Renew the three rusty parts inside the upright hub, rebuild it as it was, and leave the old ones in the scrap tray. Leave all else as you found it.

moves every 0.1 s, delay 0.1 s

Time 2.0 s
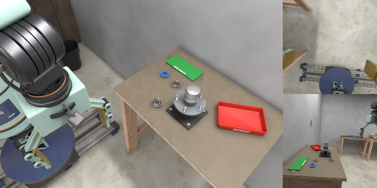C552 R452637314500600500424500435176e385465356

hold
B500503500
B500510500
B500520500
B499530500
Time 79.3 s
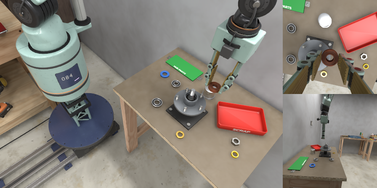C552 R574648379497600501568503427045e490491413

R547518490499520497500
R547520491499520497500
R547522491499520498500
R546524491499520497500
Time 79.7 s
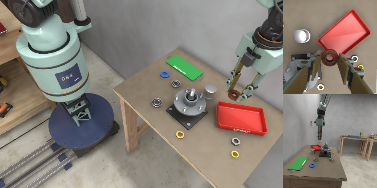C552 R594656375497600501542502409045e504507409

R545525491498520497500
R543527492499520497500
R541529493499520497500
R534530493499520497500
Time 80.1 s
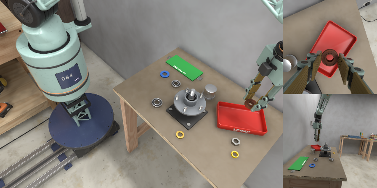C552 R613668371498600501513501401045e517526406

R527529494499520498500
R516523496499520498500
R508517498499518498500
R502507500499511497500
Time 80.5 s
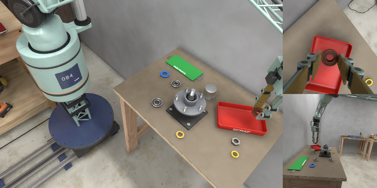C552 R621678369498600501483500401045e524538405

R500502500499504498500
hold
R500500500
hold
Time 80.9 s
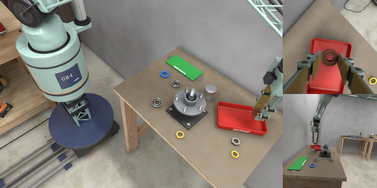C552 R621678369500600500480500402045e523537405

hold
R500513500
R500526500
R500532499
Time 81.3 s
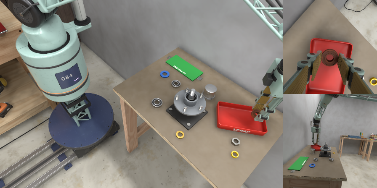C552 R621684369500600500480500402045e525541405

R500525500
R500516500
R500509500
hold
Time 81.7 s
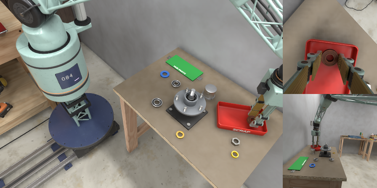C552 R621692369500600500480500402045e527545404

hold
hold
R500500500500501500512
hold
hold
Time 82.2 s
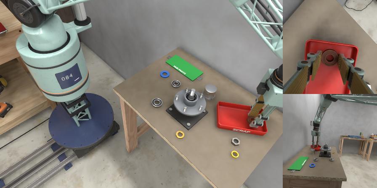C552 R621692369500600500479500402051e527545404

hold
R500499500
R500493500
R500486500
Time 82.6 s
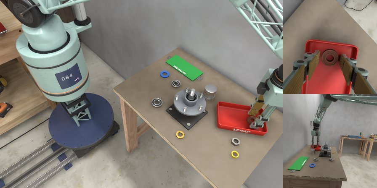C552 R621691369500600500479500402058e526544404

R500476500
R498470500500500500511
R490465502500501501500
R480463504501502501500
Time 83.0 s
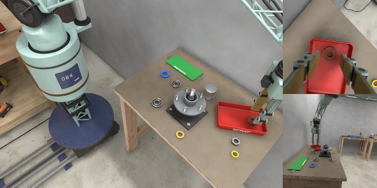C552 R619679370501600499478500402058e522535405

R469465506501503501500
R461468507500504501500
R457472509500504501500
R455474509501503501500
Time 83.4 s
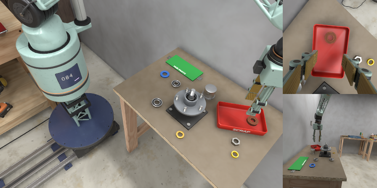C552 R604665373502600499473500404069e510515408

R454476509501503502500
R453478510501503503500
R453480510501503503500
R452482509501503503500
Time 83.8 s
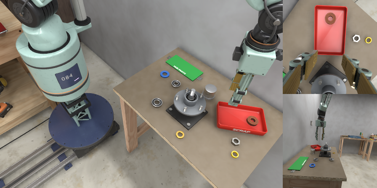C552 R583655377502600499469500405069e496497411

R451484510501504503500
R451486510501504502500
R450491510501503502500
R452496510501503503500
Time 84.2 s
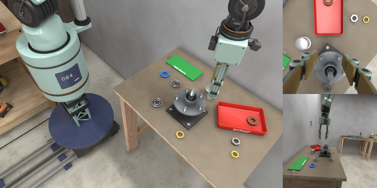C552 R562649381502600499464500407069e481483415

R462506508501503503500
R474517505501503503500
R487532502
R496543501
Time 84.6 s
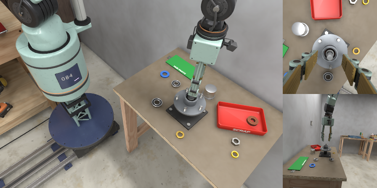C552 R550656383501600500460500408069e479481414

R500541500
R500530500
R500516500
R500508500
